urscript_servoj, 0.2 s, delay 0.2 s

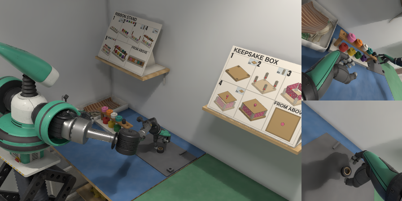R joints 76 62 -87 89 53 -44 48, 596 -340 52, 0 1 -100, 100 -10 0, 56, tips 15 11 125, 23 82 126, 6 82 125, -10 40 66, -22 39 59. L joints 0 13 5 108 73 -63 29, 460 106 90, -6 -97 -24, -96 -1 26, 22, tips 15 -28 124, 21 -66 126, 4 -66 125, -13 -66 122, -27 -68 109. Torso joints 242. Base. Camera -641 -1279 1165, 68 56 -47, 64 -77 1
servoj([1.3325, 1.0861, -1.5268, 1.5449, 0.9308, -0.7763, 0.8378]) # right
rq_move(107) # right
set_thumb([0.015, 0.011, 0.125]) # right
set_index([0.023, 0.082, 0.126]) # right
set_middle([0.006, 0.082, 0.125]) # right
set_ring([-0.010, 0.040, 0.066]) # right
set_little([-0.022, 0.039, 0.059]) # right
servoj([0.0001, 0.2273, 0.0806, 1.8884, 1.2822, -1.1049, 0.5100]) # left
rq_move(196) # left
set_thumb([0.015, -0.028, 0.124]) # left
set_index([0.021, -0.066, 0.126]) # left
set_middle([0.004, -0.066, 0.125]) # left
set_ring([-0.013, -0.066, 0.122]) # left
set_little([-0.027, -0.068, 0.109]) # left
set_torso([0.242])
set_base([0.000, 0.000, 0.0000])

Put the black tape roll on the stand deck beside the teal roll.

servoj([1.2875, 1.0582, -1.5333, 1.5030, 0.8918, -0.7301, 0.8628]) # right
set_thumb([0.015, 0.012, 0.125]) # right
set_index([0.023, 0.083, 0.126]) # right
set_little([-0.021, 0.039, 0.059]) # right
set_index([0.021, -0.065, 0.125]) # left
set_base([0.000, 0.000, -0.0003])
